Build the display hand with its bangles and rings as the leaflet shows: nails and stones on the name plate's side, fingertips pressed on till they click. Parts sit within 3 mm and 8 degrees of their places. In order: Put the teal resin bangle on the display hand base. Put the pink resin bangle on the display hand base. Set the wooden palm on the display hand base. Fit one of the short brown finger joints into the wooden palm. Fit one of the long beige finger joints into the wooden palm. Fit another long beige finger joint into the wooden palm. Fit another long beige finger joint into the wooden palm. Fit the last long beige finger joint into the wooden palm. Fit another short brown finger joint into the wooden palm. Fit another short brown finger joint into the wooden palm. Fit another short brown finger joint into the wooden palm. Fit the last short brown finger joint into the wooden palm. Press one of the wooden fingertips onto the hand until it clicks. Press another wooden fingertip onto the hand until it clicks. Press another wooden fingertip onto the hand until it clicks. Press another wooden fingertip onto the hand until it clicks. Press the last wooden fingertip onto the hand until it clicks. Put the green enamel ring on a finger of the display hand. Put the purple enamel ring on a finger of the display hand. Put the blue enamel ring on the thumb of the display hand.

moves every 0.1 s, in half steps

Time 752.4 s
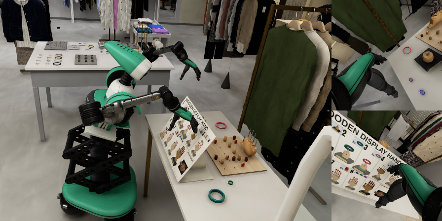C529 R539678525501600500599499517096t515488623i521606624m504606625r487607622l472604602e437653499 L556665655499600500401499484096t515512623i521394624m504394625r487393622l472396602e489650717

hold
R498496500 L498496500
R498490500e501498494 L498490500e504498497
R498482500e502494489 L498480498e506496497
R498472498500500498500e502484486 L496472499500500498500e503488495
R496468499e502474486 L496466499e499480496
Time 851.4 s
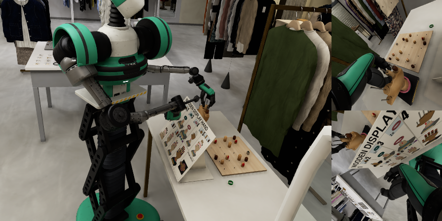C529 R527673568468513594530595497028t515525624i521569625m504568625r488569622l472571609e466637470 L582686611506600494408508539014t514469624i524439626m506442624r490457556l478459551e476637616

Lt500503500i500497500m500497500
Lt500504500i500496500m500496500
Lt501501500m500495501r500502503l500501503
Lt501500500r500501503
Li499499499r500502507l501502506
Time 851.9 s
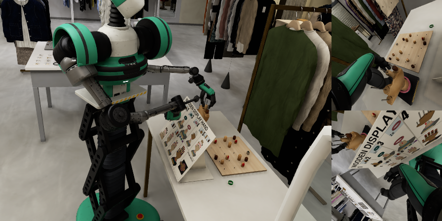C529 R527673568468513594530595497028t515525624i521569625m504568625r488569622l472571609e466637470 L582686611506600494408508539022t515472624i524435626m506436625r490458559l478460553e476636616

Lm500499500r500500504l501501503
Lr500500504
L500498500r500500502l500500502
Lr500500502
L500484500
L500462500r500501501l501500502
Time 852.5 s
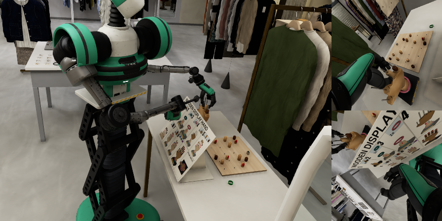C529 R527673568468513594530595497028t515525624i521569625m504568625r488569622l472571609e466637470 L582685611506600494408508539022t515472624i524434625m506435625r490459564l478461558e476636616

L500432500r500501501
L500408500r500501501
L505414486495498506500
L512446459491492513500
L520490434486488523500
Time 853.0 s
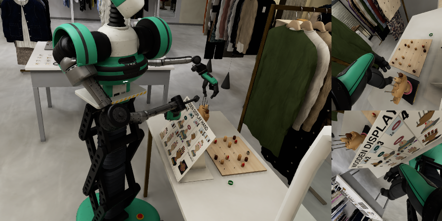C529 R526673568468513594530595497028t515525624i521569625m504568625r488569622l472571609e466637470 L583668608502600491407505537022t515472624i524434625m506435625r490460566l479461559e478633621

L526526418481486526500
L529546410481484530500t500503500i500497500m500496500
L527550404483482531500
L526546400487482529500
L522546398491484527500
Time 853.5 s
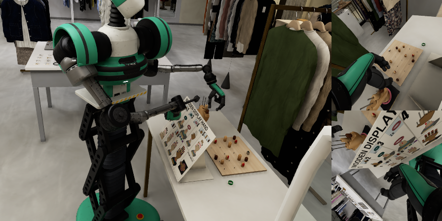C529 R527673568468513594530595497028t515525624i521569625m504568625r488569622l472571609e466637470 L588678585479595476404485524028t515474624i524432625m506431625r490460566l479461559e493638619

L522544396496484526500
L522542396500484526500
L522542396506482525500
L524544398512482521500
L527546402519480516500
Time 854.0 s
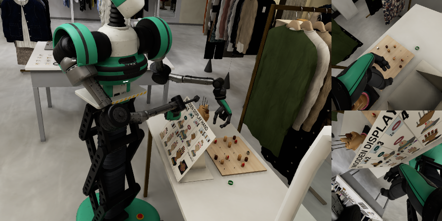C529 R527673568468513594530595497028t515525624i521569625m504568625r488569622l472571609e466637470 L593689559463589473407464509028t515475624i524431625m506431625r490460566l479461559e511644609

L533546409525478512500
L537544423528476505500
L541542444530476497500
L544538462531476491500
L548532476529478487500
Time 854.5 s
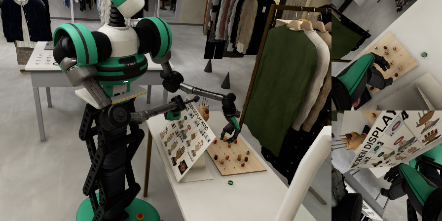C529 R527673568468513594530595497028t515525624i521569625m504568625r488569622l472571609e466637470 L602701542464592487410462481028t515475624i524431625m506431625r490460566l479461559e527647592

L549524487528480483500
L553518497526480478500
L554512505525480474500
L557508511523482472500
L557512515523484472500
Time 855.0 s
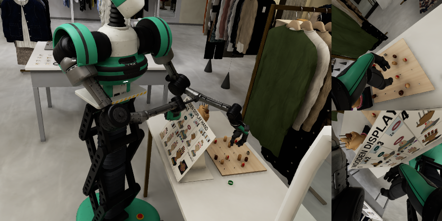C529 R527673568468513594530595497028t515525624i521569625m504568625r488569622l472571609e466637470 L616705542482598503410485459028t515475624i524431625m506431625r490460566l479461559e534646581

L557524517523484472500
L547540514518486478500
L531556509512490483500
L516556505
L504544502502498496500
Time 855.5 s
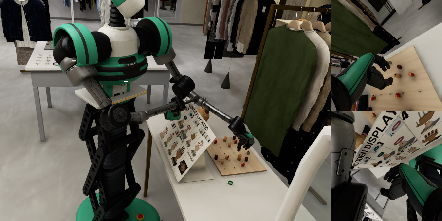C529 R527673568468513594530595497028t515525624i521569625m504568625r488569622l472571609e466637470 L627716545497599515414506449028t515475624i524431625m506431625r490460566l479461559e539644571

L500524502
L496512500
hold
hold
hold
hold
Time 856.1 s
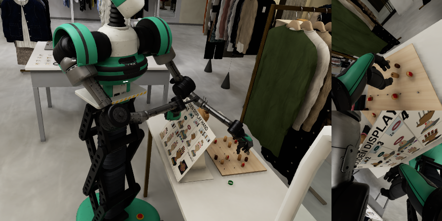C529 R527673568468513594530595497028t515525624i521569625m504568625r488569622l472571609e466637470 L627719545498599515414506449028t515475624i524431625m506431625r490460566l479461559e539644569

Le509494509
L502498500e520484520
L502498502e528478525
Le528476525
L500500502e528474523
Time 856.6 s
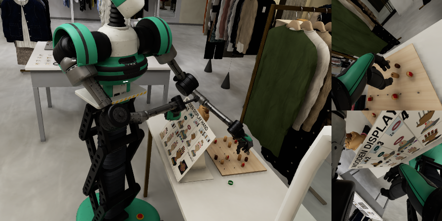C529 R527673568468513594530595497028t515525624i521569625m504568625r488569622l472571609e466637470 L627719545498599516414506449028t515475624i524431625m506431625r490460566l479461559e544640573

L502498502e530472519
L502498502500500500500e529470517
Le529470513
Le527470509
L500498502e526470506
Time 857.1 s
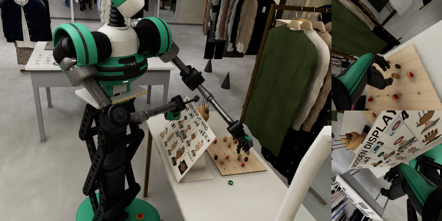C529 R527673568468513594530595497028t515525624i521569625m504568625r488569622l472571609e466638470 L627719545498599516414507449028t515475624i524431625m506431625r490460566l479461559e551633577

Le526468502
L502498502e526468500
Le524470496
L502498500e522472496
Le515478495
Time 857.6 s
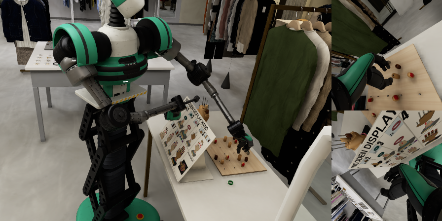C529 R527673568468513594530595497028t515525624i521569625m504568625r488569622l472571609e466637470 L627719545498599516414506449028t515475624i524431625m506431625r490460566l479461559e557625577

L500498500
hold
hold
hold
L498504498500492498500
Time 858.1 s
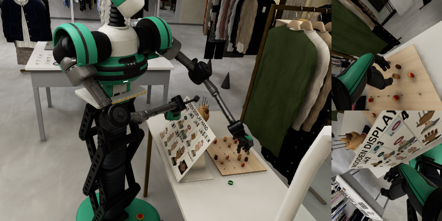C529 R527673568468513594530595497028t515525624i521569625m504568625r488569622l472571609e466637470 L627719545498599516414506449028t515475624i524431625m506431625r490460566l479461559e558624576

L498510498500484498500
L496514496498478500500
L496516496498478500500
L496520496500482500500
L498524498500488500500
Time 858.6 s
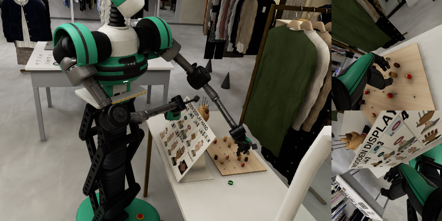C529 R527673568468513594530595497028t515525624i521569625m504568625r488569622l472571609e466637470 L627723544495599514424506435028t515475624i524431625m506431625r490460566l479461559e556627567

L500522500
L500518500
hold
hold
hold
Lt500496500i500502500m500503500
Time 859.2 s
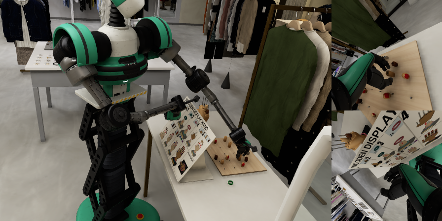C529 R527673568468513594530595497028t515525624i521569625m504568625r488569622l472571609e466637470 L627727544495599514425506434028t515475624i524431625m506431625r490460566l479461559e554629561

Lt500494500i500504500m500505500
hold
Lt500495500i500504500m500505500
Lt500496500i500504500m500505500
Lt500496500i500504500m500505500
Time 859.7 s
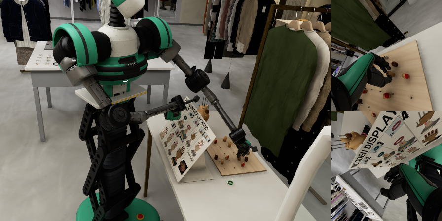C529 R527673568468513594530595497028t515525624i521569625m504568625r488569622l472571609e466637470 L627727544495599514425506434015t515468625i524437625m506438625r490460566l479461559e554629561

Lt500501500i500504500m501500500
Li500504500
Lt500500499i500504500
Lt500496499i500500499m500502499
L498500500t501491498i499501499m499505499r500500499l500500499
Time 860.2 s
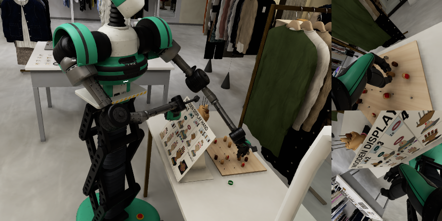C529 R527673568468513594530595497028t515525624i521569625m504568625r488569622l472571609e466637470 L627727544495599514425506434013t515468624i524441625m507438625r490460566l479461559e554629561

Lt501492498r500500497l500500497
Lt500495499i500502500m500504499
Lt500494499i500504499m500504498r500500497l501500497
Lt500493498m500505498r500500497l501499498
Lm500504498l501499498
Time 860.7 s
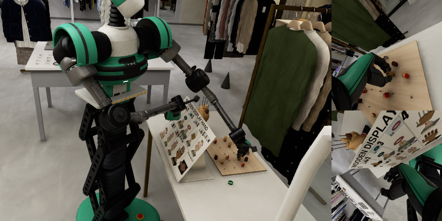C529 R527673568468513594530595497028t515525624i521569625m504568625r488569622l472571609e466637470 L626727544495599514425506434011t515467624i524441625m506439625r490460562l479461556e554629562

Lr500500497l500500498
Ll500500498
L500492500
L500480500r500499498l500499498
L500462502500502500500
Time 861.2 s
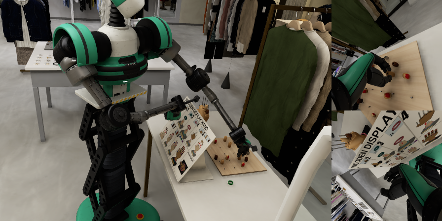C529 R527673568468513594530595497028t515525624i521569625m504568625r488569622l472571609e466637470 L626725544495599514425506434011t515466624i524441625m507439625r490460558l479460553e555628564

L500446502500506500500
L491432513500512500500t500492498m500505498r499499499l500499499
L477422534500518500500t500491498e519446618
L460422561500520502500t500490497i499504499m499506498r500499499e511432634
L446430577500522502500t501489497r500499499
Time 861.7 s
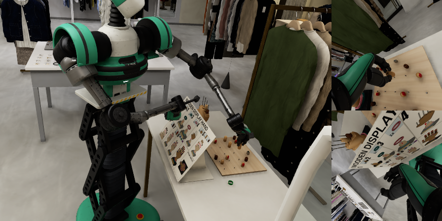C529 R527673568468513594530595497028t515525624i521569625m504568625r488569622l472571609e466637470 L623708550498599515418507443011t515466624i524441625m507439625r490458557l478458551e560618588

L440438585500522502500
L440440587500522502500t501490497m500506497r500499499
L442440585500520502500
L444440585500520502500
L444440585500522504500
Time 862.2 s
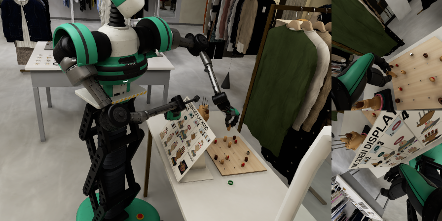C529 R527673568468513594530595497028t515525624i521569625m504568625r488569622l472571609e466637470 L609692571501599515409507460010t515466624i524441625m506440625r490457556l478458551e554595615

L442438587500522504500
L440438587500522502500
L442438587500522502500
L442440587500520502500e431384528
L442438587500520502500e422390519
